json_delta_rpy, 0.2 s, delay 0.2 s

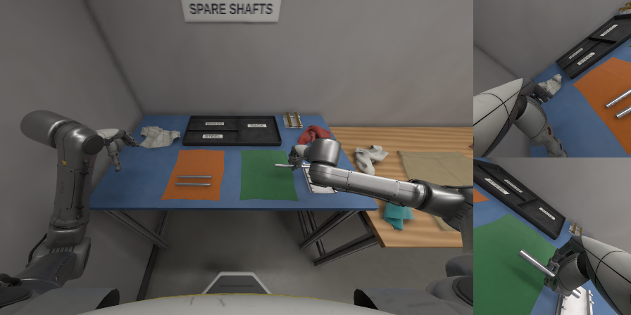R 573 -251 82, 0 0 -100, 100 -1 0, 9, tips 17 39 133, 25 64 135, 7 64 136, -11 65 131. L 535 410 193, 0 0 -100, -100 0 0, 104, tips 9 10 133, 25 -112 135, 6 -113 135, -11 -113 131. Base. Head 0 48. Camera 134 0 629, 67 0 -75, 0 -100 0

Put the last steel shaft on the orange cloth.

{"right": {"position": {"x": -9.2, "y": 41.7, "z": -1.2}, "rotation": {"roll": 0.0, "pitch": -0.1, "yaw": 0.2}, "grip": 0.00}, "left": {"position": {"x": 0.1, "y": 0.4, "z": -0.2}}}
